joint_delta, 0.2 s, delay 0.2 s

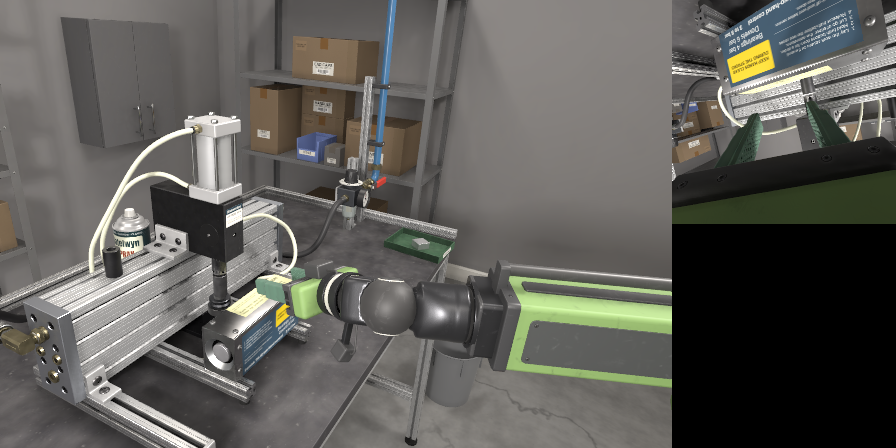R joints -22 8 -65 -47 73, 765 99 177, 88 -37 -31, 39 92 0, 60. Torso joints 616. Camera 392 679 574, 40 -83 -39, -89 -45 6

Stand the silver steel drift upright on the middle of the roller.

R493498489483513500
